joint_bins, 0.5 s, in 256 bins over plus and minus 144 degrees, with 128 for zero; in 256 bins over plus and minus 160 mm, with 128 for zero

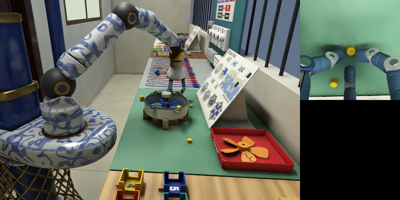R joints -53 44 10 76 -8 60 -11, 343 479 848, -1 0 -100, 25 97 0, 20, tips 0 -18 146, 16 9 146, -16 9 147. Torso joints 455. Base. Camera 613 -569 1256, -33 87 -38, 93 36 1

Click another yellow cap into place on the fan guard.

128 130 128 128 128 125 128 35 128 128 128 128 128 128 128 128 128 128 128 128 128
